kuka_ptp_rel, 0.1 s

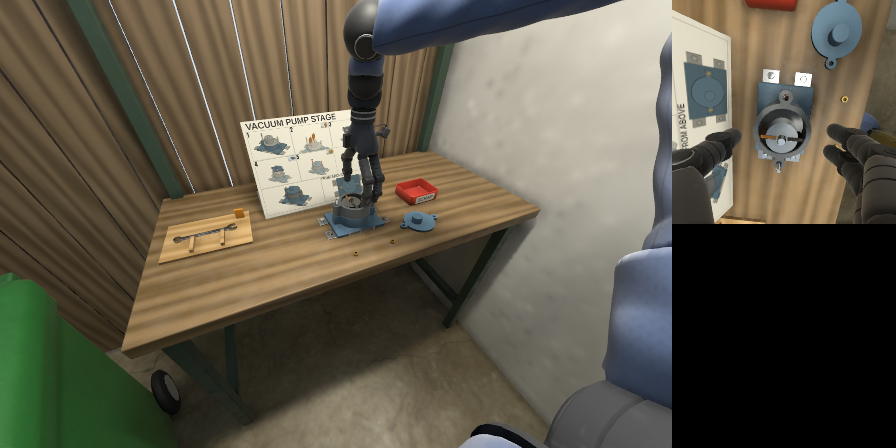R joints 135 36 -125 111 -72 31 -33, 707 -216 129, 0 1 -100, -98 -21 0, 110, tips 0 -67 176, 15 65 178, -15 65 178. Torso joints 497. Base. Head -13 39. Camera 139 -23 474, 76 -17 -63, -22 -98 0

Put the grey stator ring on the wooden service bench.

PTP_REL {A1 -0.18, A2 -0.18, A3 0.11, A4 -0.04, A5 0.02, A6 -0.08, A7 0.80}
